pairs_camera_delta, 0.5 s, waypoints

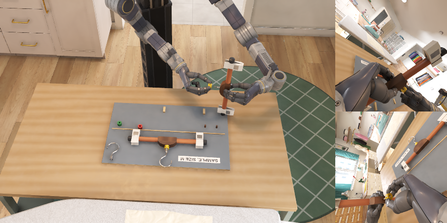R 169 -110 1527, 96 20 -17, -23 96 -16, 10, tips 15 34 124, 24 59 125, 6 59 125, -10 43 56, -22 42 51. L 248 -90 1517, -98 -15 13, 19 -74 64, 16, tips 16 -31 124, 24 -62 125, 7 -61 125, -10 -43 55, -22 -42 50. Base. Camera 1266, 0 -65 -76

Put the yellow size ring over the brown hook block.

R: position x=+17 y=+2 z=-2 rotation rx=+0.2 ry=+0.0 rz=+1.8 grip=-10 thumb thumb_x=+0 thumb_y=+12 thumb_z=-4 index index_x=-1 index_y=-5 index_z=-2 middle middle_x=+0 middle_y=-6 middle_z=-3 ring ring_x=+0 ring_y=+0 ring_z=+0 little little_x=+0 little_y=+0 little_z=+0 | L: position x=+0 y=+1 z=+1 rotation rx=+0.1 ry=+0.1 rz=+0.0 grip=-15 thumb thumb_x=-1 thumb_y=-27 thumb_z=-11 index index_x=-1 index_y=+11 index_z=-4 middle middle_x=-2 middle_y=+16 middle_z=-7 ring ring_x=+0 ring_y=+0 ring_z=+0 little little_x=+0 little_y=+0 little_z=+0 | base forward=+0 left=+0 turn_left=+0.0
